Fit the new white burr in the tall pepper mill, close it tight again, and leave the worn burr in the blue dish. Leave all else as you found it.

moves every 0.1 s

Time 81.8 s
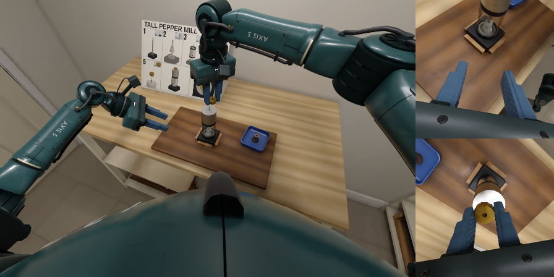C552 R502589359500600499413499451024e562538314 L466608353575564516521500402044e396588276 E504552

R495510506501495500500
R499507502
R500503500
hold
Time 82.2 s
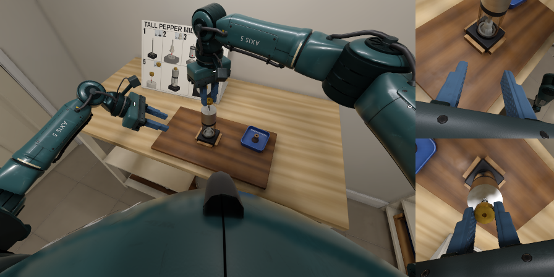C552 R501592361500600500415500447024e560539314 L466608353575564516521500402044e396588276 E504552

hold
R500503501
R500505501
R499505500
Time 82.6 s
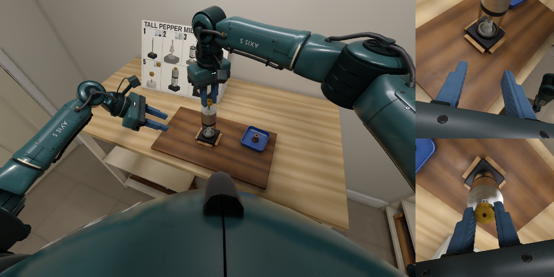C552 R501593361500600500415500447024e559540314 L466608353575564516521500402044e396588276 E504552

R499505500
R500505500
R500505500
R500506500
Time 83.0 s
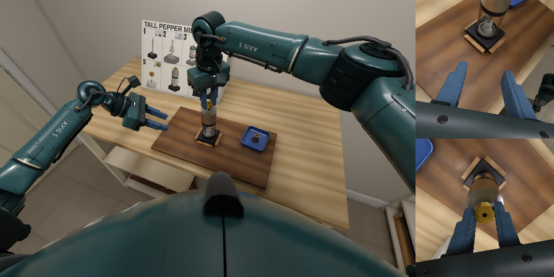C552 R500596361500600500415500447024e559541314 L466608353575564516521500402044e396588276 E504552

R500505500
R500505500
R500505500
hold
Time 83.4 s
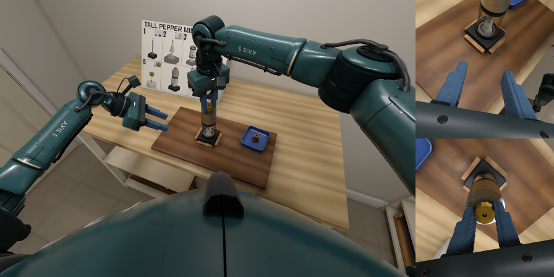C552 R501597361500600500415500447024e559542314 L466608353575564516521500402044e396588276 E504552

hold
hold
R500502500500522500500
R500502500500543500500
R500502501500551500500
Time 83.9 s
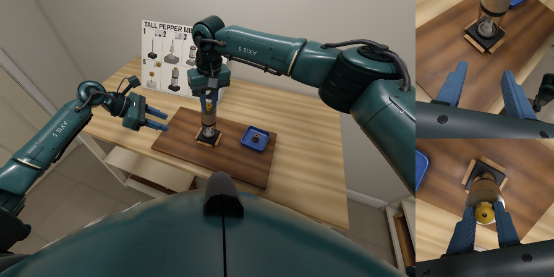C552 R501597361500600500403500476024e559542314 L466608353575564516521500402044e396588277 E504552

R500502501500552500500
R500502500500551499500
R500502500500551499500
R500502500500551499500
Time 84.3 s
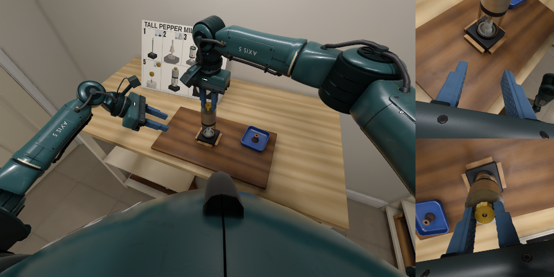C552 R500597361500600500414500552024e559542314 L466608353575564516521500402044e396588277 E504552

R500502500500551499500
R501502500500551499500
R501502500499552499500
R500502500499552500500
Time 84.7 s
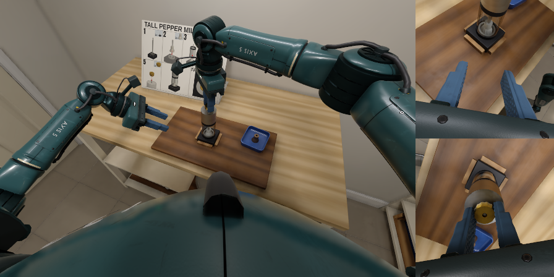C552 R501597361500600500475500597024e560542314 L466608353575564516521500402044e396588277 E504552

R500502500499551499500
R500502500499551499500
R500502500500552499500
R500502500500552499500
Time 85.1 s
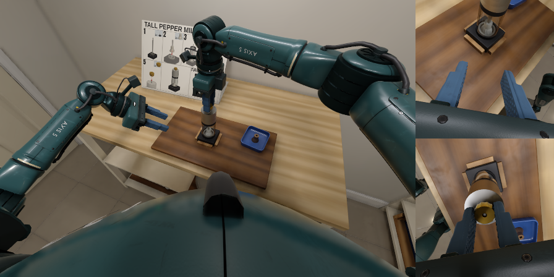C552 R501597361500600500550500587024e560543314 L466608353575564516521500402044e396588277 E504552

R500502500499552500500
R500502500499552500500
R500502500500551499500
R500502500500552499500
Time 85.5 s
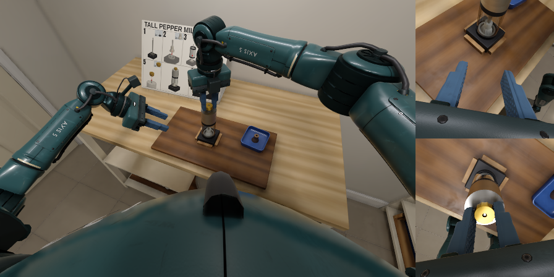C552 R501597361500600500596500526024e560543314 L466608353575564516521500402044e396588277 E504552

R500502500499551499500
R500502500499551499500
R500502500500552499500
R500502500500552499500
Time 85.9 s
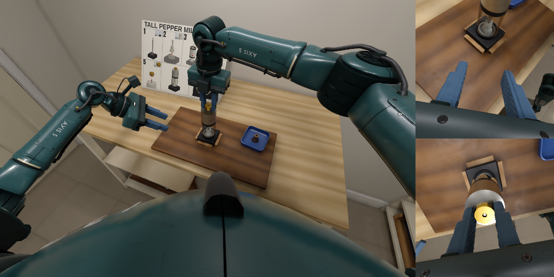C552 R501597361500600500587501451024e560544314 L466608353575564516521500402044e396588276 E504552

R500502501499551499500
R500502501499552499500
R500502500499551499500
R500502500499551499500
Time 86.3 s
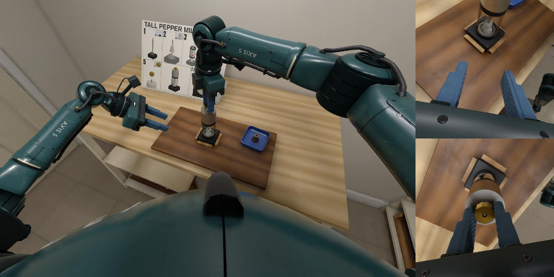C552 R500597361499600500528500404024e559544314 L466608353575564516521500402044e396588277 E504552

R500502500499548499514
R500502500499530499511
R500501500500511499500
R500500499500502500500
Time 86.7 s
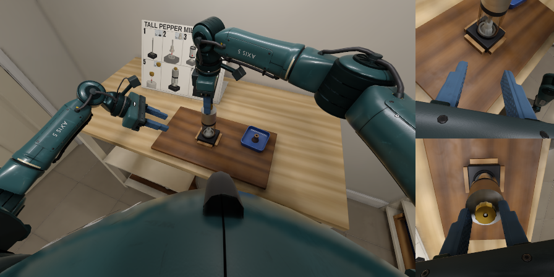C552 R500598361500600500482500402035e559545314 L466608353575564516521500402044e396588276 E504552

hold
R501500500
hold
R500500500
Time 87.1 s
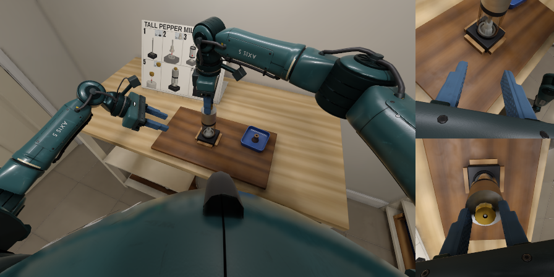C552 R501598361500600500482500402035e559545314 L466608353575564516521500402044e396588276 E504552

hold
R500500500500496500500
R500500500500477500500
R500500500500457500500
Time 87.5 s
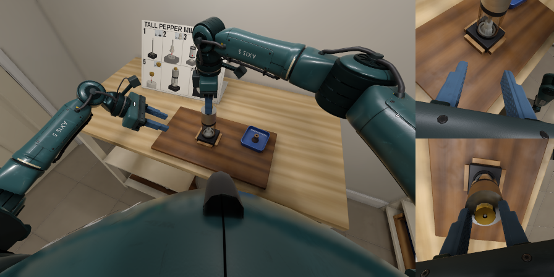C552 R501598361500600500507500400035e559545314 L466608353575564516521500402044e396588276 E504552

R500500500500448501500
R500500500500445501500
R500500500500445501500
R499500500500446501500
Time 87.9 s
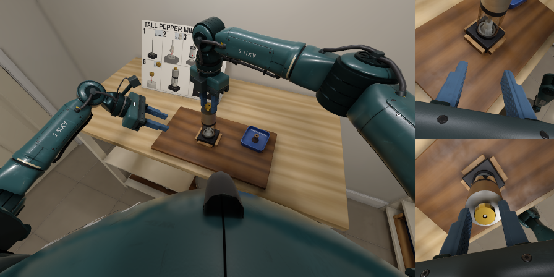C552 R501598361500600500571500430035e559544314 L466608353575564516521500402044e396588276 E504552

R500500500500445501500
R500499500500445501500
R500499500501446501500
R500500500501446501500
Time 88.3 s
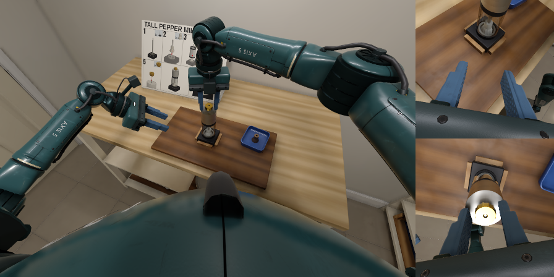C552 R500598361500600500599500516035e559543314 L466608353575564516521500402044e396588276 E504552

R501500501500446500500
R500500501500446500500
R499500500500446501500
R500500499500445501500
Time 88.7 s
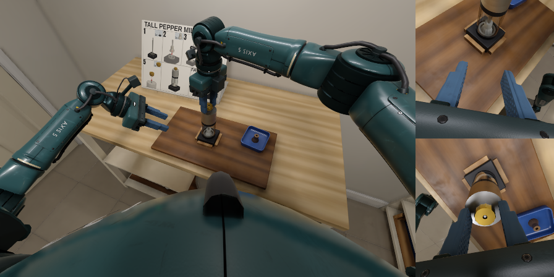C552 R500598361500600500555500584035e559542314 L466608353575564516521500402044e396588276 E504552

R501500500500445501500
R500500500500446501500
R500500500500447501500
R500500500500446501500
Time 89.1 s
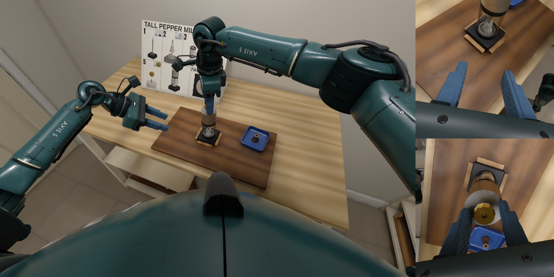C552 R501598361500600500475500597035e560542314 L466608353575564516521500402044e396588276 E504552

R500500500500445500500
R500500500500445500500
R500499500500446501500
R500499500500446501500
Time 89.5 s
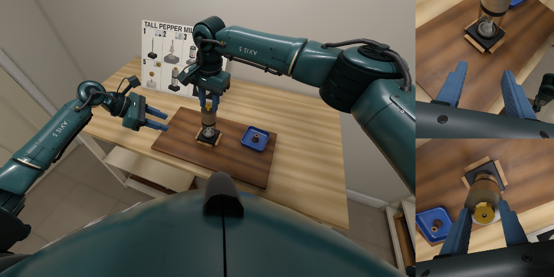C552 R501597361500600500412500547035e559542314 L466608353575564516521500402044e396588276 E504552

R500500500500445501500
R499500500500446501500
R500500500500446500500
R500500500500450500500
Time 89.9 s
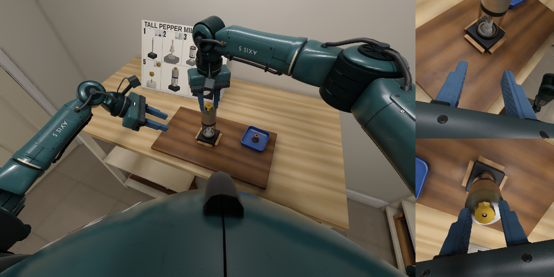C552 R501597361500600500406500467035e559541314 L466608353575564516521500402044e396588276 E504552

R500500500500469500500
R500500500500490500500
hold
R500500500500500500465
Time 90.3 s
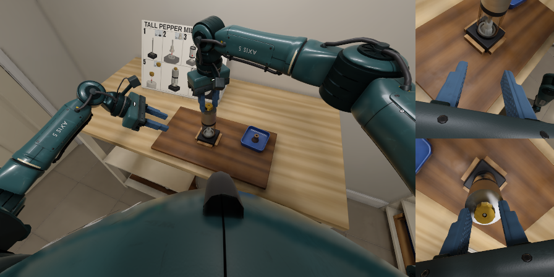C552 R501597361500600500413500450035e559541314 L466608353575564516521500402044e396588276 E504552

hold
hold
hold
hold
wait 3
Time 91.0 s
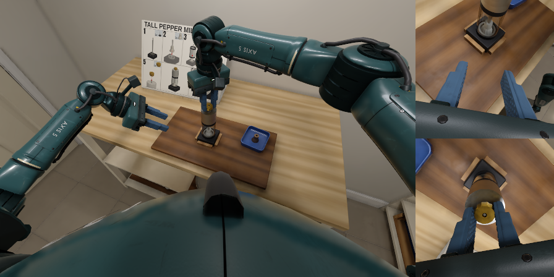C552 R501597361500600500413500450024e559541314 L466608353575564516521500402044e396588276 E504552

R500500500500523500500
R500500500500546500500
R500500500500554499500
R500500500500554499500
